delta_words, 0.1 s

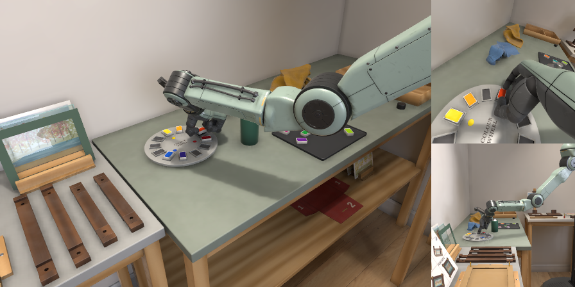R -67 506 887, -24 93 28, 79 2 61, 12, tips 22 34 129, 23 77 131, 8 53 82, -13 50 72. Base. Camera 530, -2 53 85, 100 5 0

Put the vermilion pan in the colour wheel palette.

R right 1 down 2 away 1 close 12t500502499i500497499m500500500r500500500
